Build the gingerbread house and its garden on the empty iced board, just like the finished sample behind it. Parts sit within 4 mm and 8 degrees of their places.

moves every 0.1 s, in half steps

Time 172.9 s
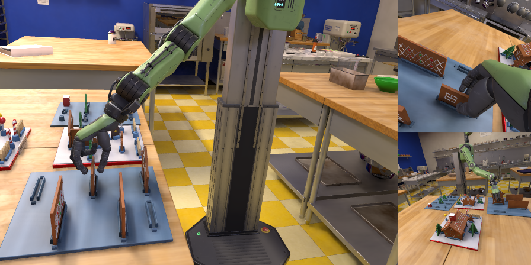C522 R438605433506597477403500475022t515528624i524565625m506565625r490541566e486535516

hold
hold
hold
Rt500505500i500496501m500495500
hold
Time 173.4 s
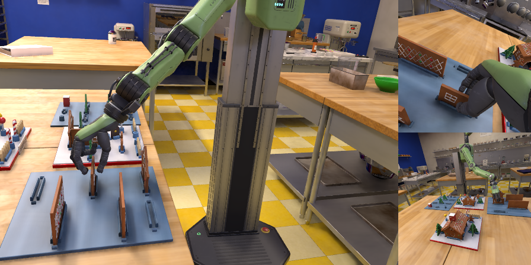C522 R438605433506597477403500475018t515531625i524564626m506563626r490541566e486535516

Rt500505500i500495500m500495500
Rt500505500i500493500m500495500
Rt500505500i500493500m500495500
Rt500505500i500494500m500494500
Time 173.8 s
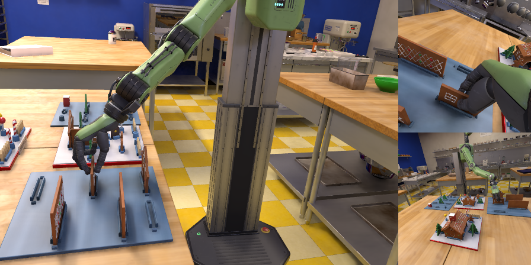C522 R438605433506597477403500475005t515536625i524556626m506557626r490541566e486535516

Rt500505500i500493500m500494500
Rt500501499i500498499m500499499
Rt501509497i499495498m500497498
Rt502517493i498493496m499494496r500500497
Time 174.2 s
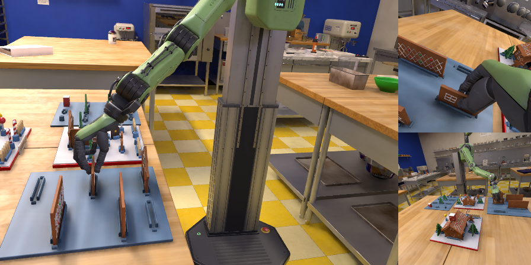C522 R437605433506597477403500475002t515537624i524554626m506555625r490541565e486535516

Rt502522491i497490496m499491495
Rt502520492r500500497
R502494500i497489496r500500497
R502484500500502502500
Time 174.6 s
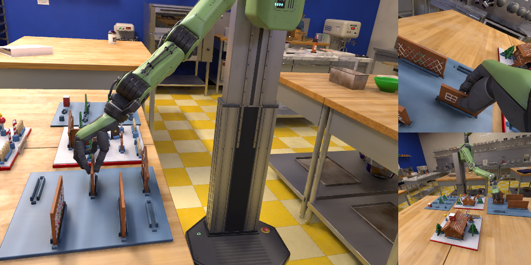C522 R438604433505597477403500476001t515539624i523554626m506554625r490541561e486535516

R502474502502504502500r500500497
R501466504502506502500
R502464513500512502500r500501497
R502470531500522500500
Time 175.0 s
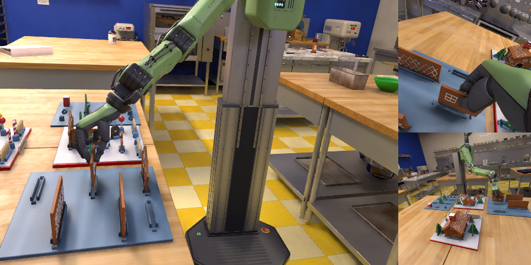C522 R438598436502597477402498483001t515538624i523554626m506554625r490541558e484536520

R501472545498532498500
R502472551496536499500r500501498
R503474556496536501500
R505476558496538501500
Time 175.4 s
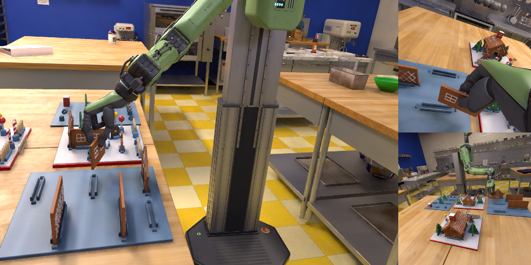C522 R438592447496597475400498509001t515538624i523554626m506554625r490543556e479539529

R505474558495538503500
R507474556493536505500
R507474558493536507500
R507474558493536507500
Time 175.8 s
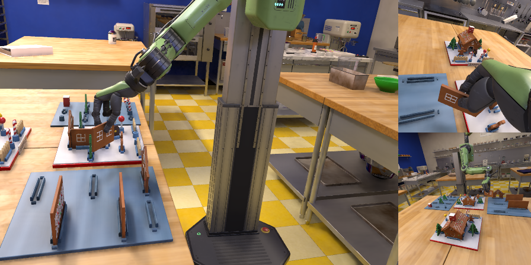C522 R439586459484595472407495536001t515538624i523554626m506554625r490543556e475539537

R509474559492536509500
R509474559490536510500
R511476559490534510500
R511478559490532510500
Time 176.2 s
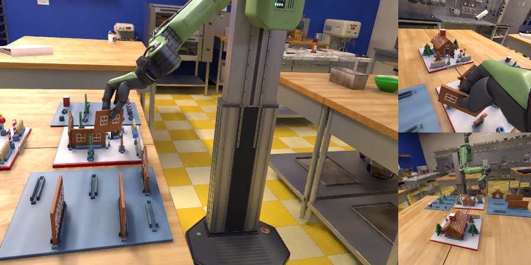C522 R441580472470591470420493559001t515538624i523554626m506554625r490543556e471539544

R508480551492528511500
R505484536495520507500
R504490521495512505500
R502496509498506502500
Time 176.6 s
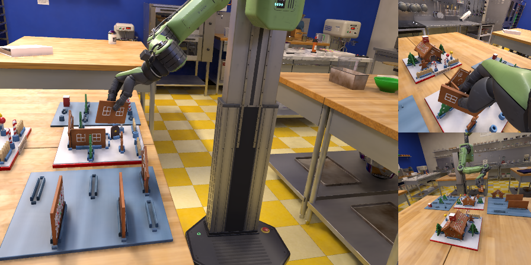C522 R442577479461587471429492569001t515538624i523554626m506554625r490543556e469538548

hold
hold
hold
R500500500 B500500495
B500500482
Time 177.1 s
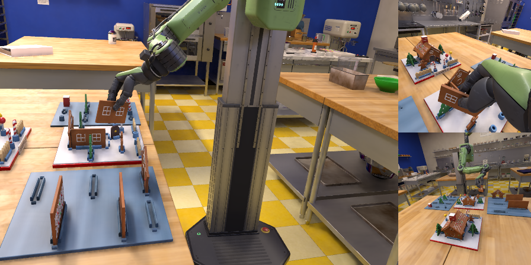C522 R441577479461588471429492570001t515538624i523554626m506554625r490543556e469538548

B500500463
R497500504500500500500 B500500447
B500500440
B500500441
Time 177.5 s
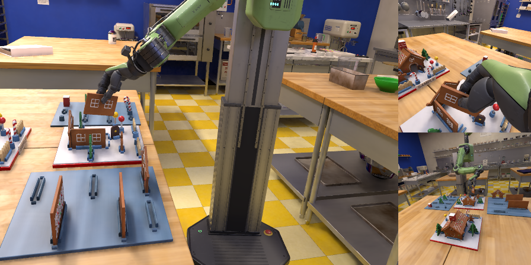C522 R427578498457588477440491579001t515538624i523554626m506554625r490543556e464538562

B500500450
B500500465
B500500485
R503498496
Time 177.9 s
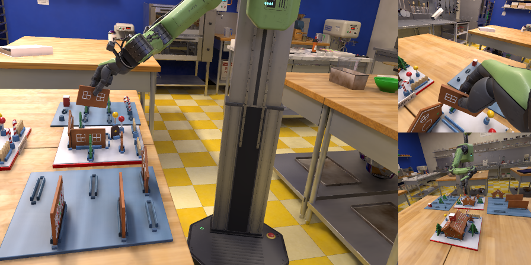C522 R417578515455588482449492585001t515538624i523554626m506554625r490543556e462538574

hold
hold
hold
hold
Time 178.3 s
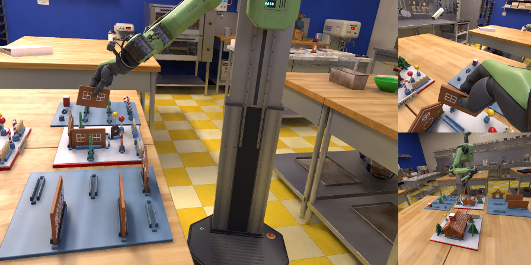C522 R418577513455588482448492585001t515538624i523554626m506554625r490543556e462538573

R498508500500504498500
R496520497501510494500
R495534493502516488500
R493540493505522487500
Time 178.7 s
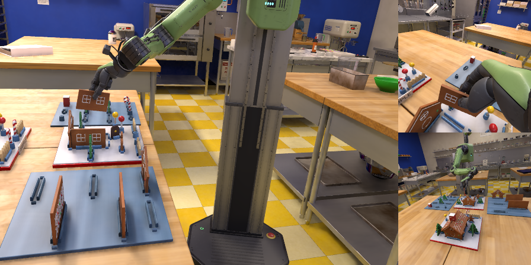C522 R417582513458590485454493588001t515538624i523554626m506554625r490543556e464540569

R491546492505524485500
R491546492505522485500
R491544494505522487500
R493540495503520486500
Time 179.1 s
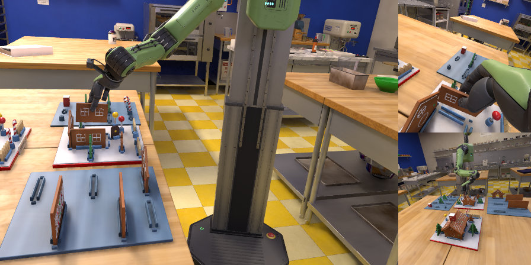C522 R416592512467594495469494595001t515539624i523554626m506554625r490543556e468542557

R493534495502516490500
R494528497502510492500
R494522499499506496500
R494518499
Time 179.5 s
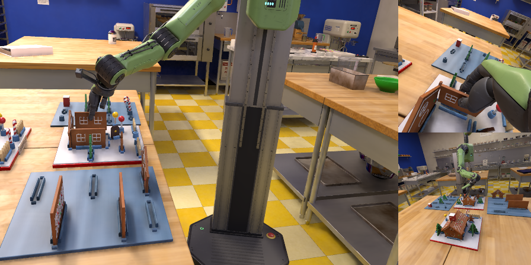C522 R414599511473596498477495597001t515539624i523554626m506554625r490543556e470540550

R496516501498500500500
R498516500
R498518500498500498500
R498516500
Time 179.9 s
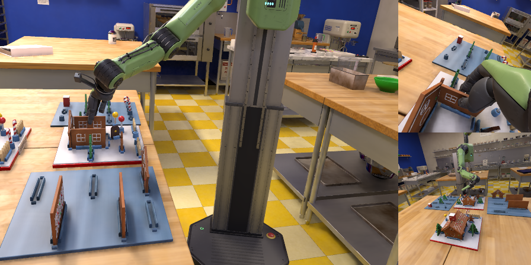C522 R413602512474597497478497597001t515539624i523554626m506554625r490543556e470540548

R500510500
Ri498489495m500492497
hold
hold
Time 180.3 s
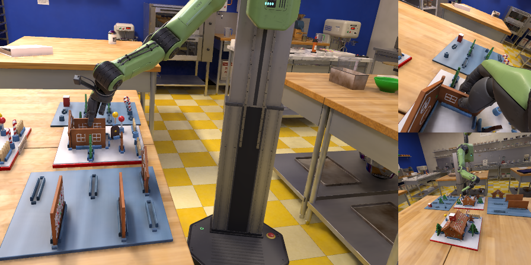C522 R413604512474597497478497597001t515538624i524554625m506554625r490543556e471540548

Rt501510497i498494498m499496498
Rt499500500i499500500m499500500
Rt500499500i500502500m500502500
Rt500498500i500503500m500503500
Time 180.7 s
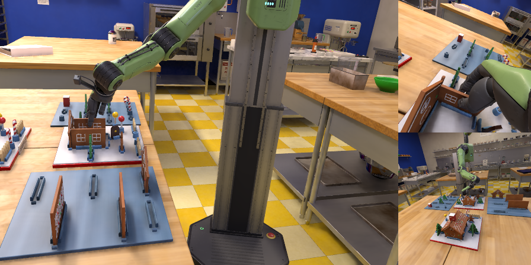C522 R413604512474597497478497597004t515537624i524555626m506556626r490543556e471540548

Rt500497500i500504500m500504500
Rt500492500i500509500m500508500r500499502
Rm500507500r500499505
Rm500505500r500497506
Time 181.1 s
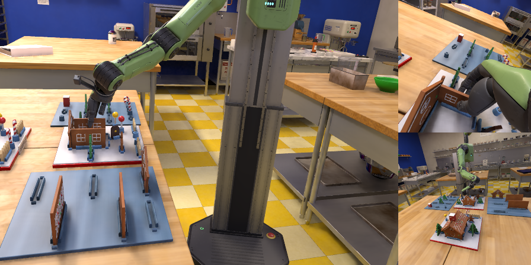C522 R413604512474597497478497597018t515530624i524563626m506563626r490542558e471540548

Rr500498506
Rr500499505
R500490500
R500474500502500502500r500501502
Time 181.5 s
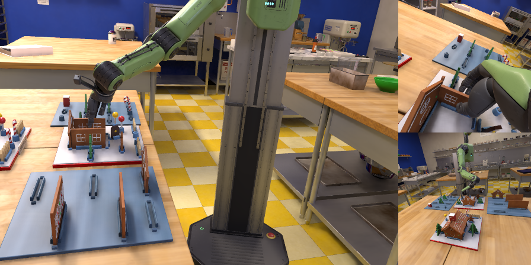C522 R413603512474597497478497597021t515528624i524565626m506565626r490540565e470540548

R500462500504500503500
R502460500504500503500r500500501
R500468498
R500484500502500500500
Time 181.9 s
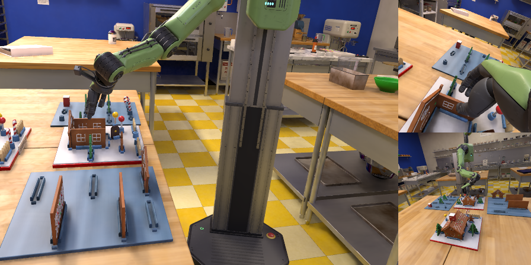C522 R413595512472596499478494597021t515528624i524565626m506565626r490540566e469539550

hold
hold
hold
Rt500499500i500502500m500500499
Rt500490502i499512502m500493494
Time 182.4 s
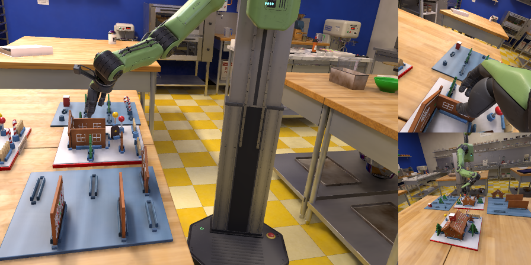C522 R413595512473596500477494597022t515528624i524566626m506564625r490540566e469539550

Rt500476502i497526502m499481477
Rt500466499i494532499m500480461
Rt501469497i495528496m500488463
Ri494516496m501496475
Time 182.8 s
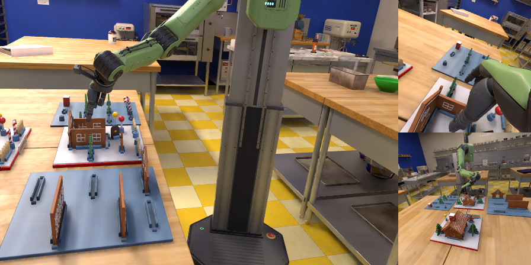C522 R413595512473596500477494597066t515492624i518602625m506543583r490540566e469539550

hold
Rm500500494
hold
R499496504502498500500t500513501i500492501m500501498
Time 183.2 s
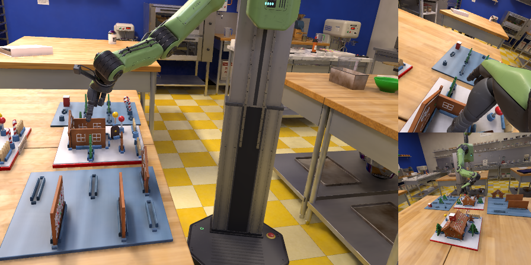C522 R413595512473596500477494597071t515488623i515605624m506543575r490540566e469539550

R496490509504494499500t500516502i500489502
R492484521511486496500t500515501i500488501
R488478532517478495500t500512500i500487500
R484478540520476494500t500511500i500489500
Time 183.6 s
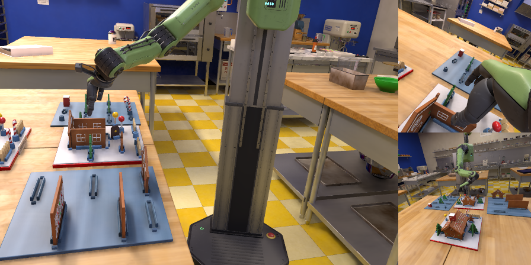C522 R411591517475597506465486593044t516507625i515588625m506544575r490540566e466539555

R481486543522474492500t500512500i500488500
R481492543522472490500t500511500i500488500
R483498544522472490500t500509500i500488500
R483500544522474490500t500508500i500489500
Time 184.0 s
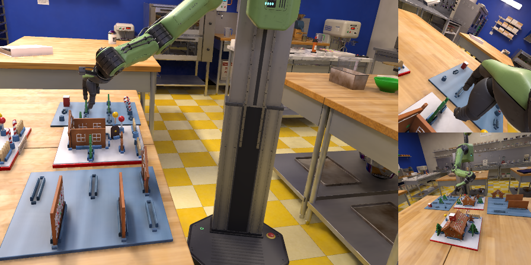C522 R408590527480596517446474580024t515520625i515574626m506543575r490540566e463538563

R483502544522474490500t500500499i500497500
R483502544522474490500t500508498i501491498m500500498r500500498
R484504540523474488500t500501500i500499500m500500499r499500500
R484504540525474489500t500507499i500492499m500500499r500500499
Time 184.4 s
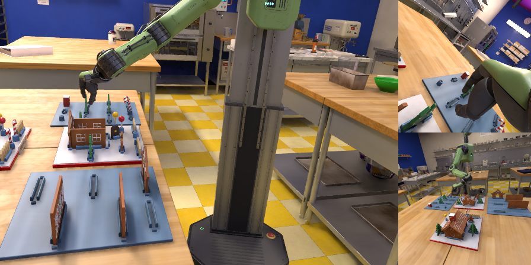C522 R404591536483594530430467563016t515525624i516568625m506543573r490540565e460536571

R484502540525476489500t499500501i499501501m500500501r500500501
R484502540525476489500t500504499i500496499
R484504540525476489500t501510498i501490498m500500498r500501498
R486504540525476489500t500499500i500502500m500500501r500500501
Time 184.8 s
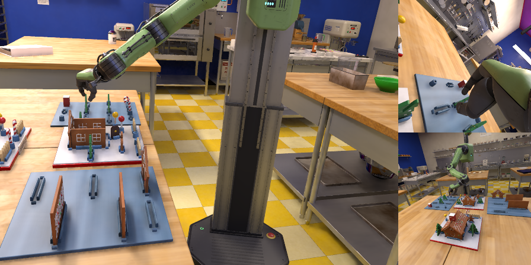C522 R401591546484588544417464542005t516532623i516561624m506543573r490541564e458534578

R486504538525476489500i499505501m500500501r500500501
R486504538525476489500
R486504538525476489500
R486504538525478487500
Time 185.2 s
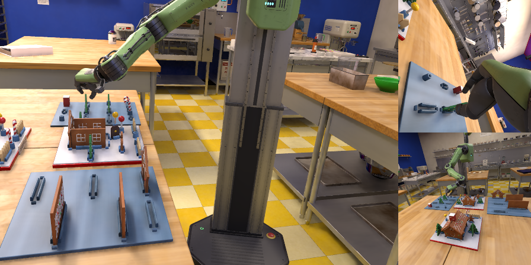C522 R397592554482580557408466520015t515526624i515568625m506543574r490540566e456531584

R487504536525478487500
R487506536525478487500
R486506538525478487500
R486504538525478487500
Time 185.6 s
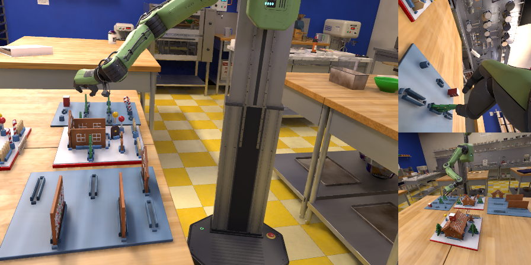C522 R394593563480570569403474498015t515525624i515568625m506543574r490540566e455528589

R487504536525478487500
R489504535525478487500
R489504535525480487500
R490504531520484490500
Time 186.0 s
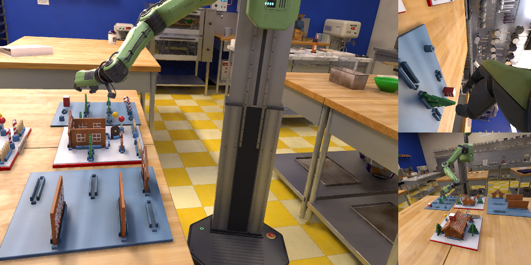C522 R392593571475558577403486479015t515525624i515568625m506543574r490540566e454525594

R493504523516488493500
R498502512509492496500
R499500504
hold
R500500500500500500500
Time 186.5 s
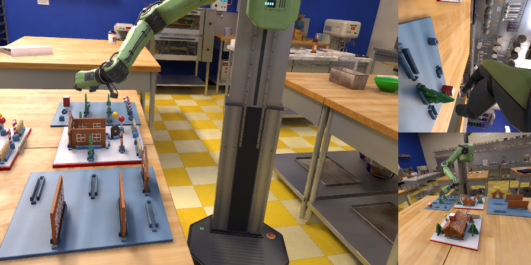C522 R391593573473555579404490474015t515525624i515568625m506543574r490540566e454524596

hold
R500502498503500496500
R498506498507502493500
R496518497506502491500
R498534498498502489500
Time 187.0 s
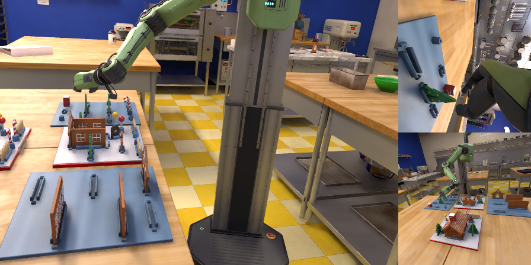C522 R390595573476553581403495474015t515525624i515568625m506543574r490540566e455526594

R498548498492502490500
R500558500485500491500
R500554502483500493500
R500542502487500495500
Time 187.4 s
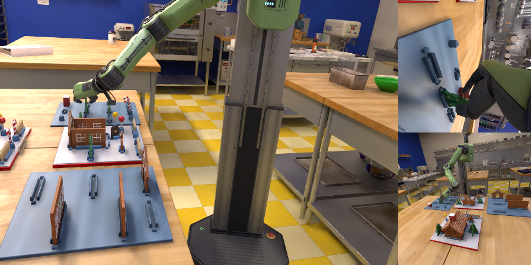C522 R390607573481562576403500475015t515525624i515568625m506543574r490540566e458532591

R500524500493500496500
R500510500496500499500
hold
hold
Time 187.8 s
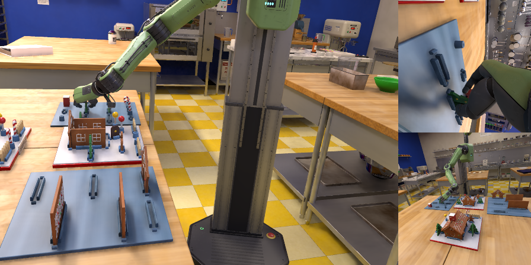C522 R390610573481565574403500476015t515525624i515568625m506543574r490540566e459533591

hold
Rt500504500i500495500
hold
Ri500495500
Rt500503500i500495500
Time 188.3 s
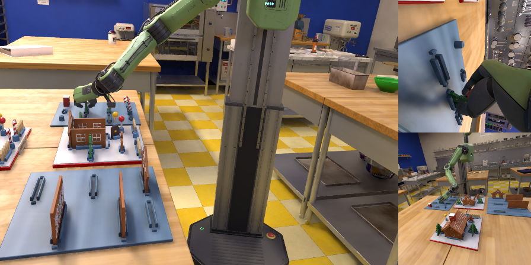C522 R390610573481565574403500476009t515529624i515563625m506543574r490540566e459533591

Rt500503500i501495500
Ri501495500
Rt500503500i501495500
Rt500503500i500495500
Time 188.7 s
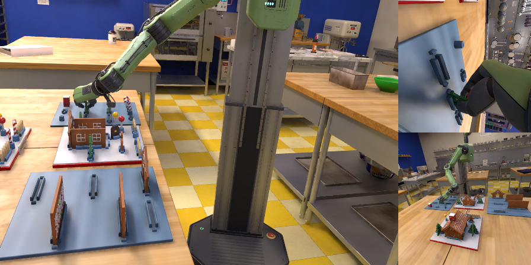C522 R390610573481565574403500476003t515532624i516557626m506543574r490540566e459533591

Rt500503500i500495500
Rt500503501i501495500
Rt500504500
Rt500501500i500498499
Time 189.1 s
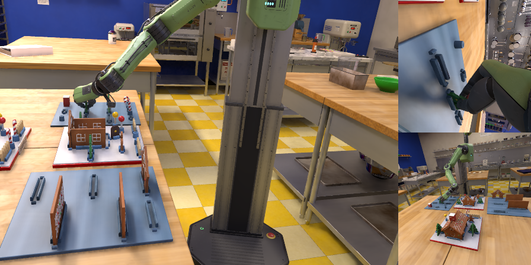C522 R390610573481565574403500476000t515535625i517553626m506543574r490540566e459533591

Rt500504498i500494498m500500499r500500499
Rt501509497i502489496m500500497r500500497
Rt501512496i502488495
R502500500m500500497r500500497
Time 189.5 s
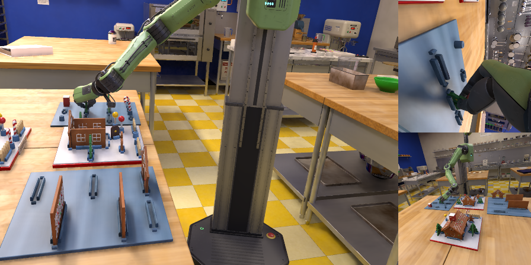C522 R390610573481565574403500476000t515535624i517552626m506543572r490540564e459533591

R502494498502500500500i502488496m500500497r500500497
R502482498504498503500m500500497
R505472495505496505500m500500497r500500497
R508466491505494505500
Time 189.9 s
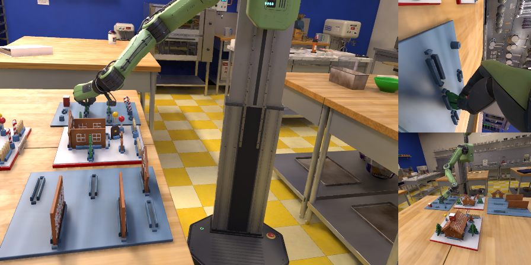C522 R390607573479563575403499474000t515535624i518551626m506543568r490540560e458531592

R512466478504488503500m500500497r500501497
R520468461500478500500
R526472448496470497500t502511497i500489496m500500497r500501498
R528472440495466495500
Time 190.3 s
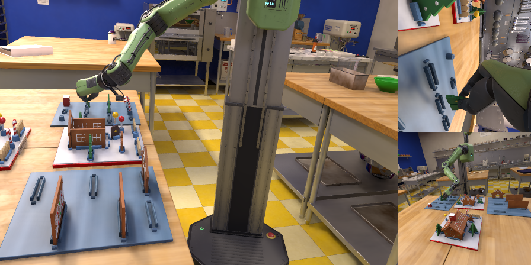C522 R394600565467562571409498460000t515535624i518551626m506543565r490541557e455525596

R531474437495466495500t503511497m500501498r500501498
R531474435497466493500
R531474435497464493500
R529476434497464493500
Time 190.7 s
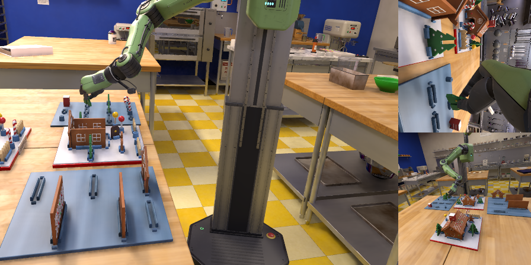C522 R400594550453566558422500437000t515535624i517551625m506544563r490542556e451517598

R529476434499464494500
R529476436499464494500
R529476436499464494500
R527476436501464496500t504512496i502491496m500501499r500501500
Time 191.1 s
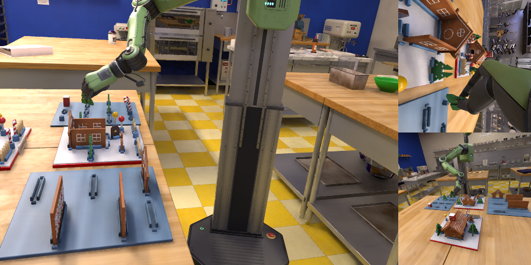C522 R405589536442569544442503418000t515535624i517551625m506544563r490542556e447510595

R527476436503464496500
R526476438503464496500
R526476438502464498500
R528478438502464498500
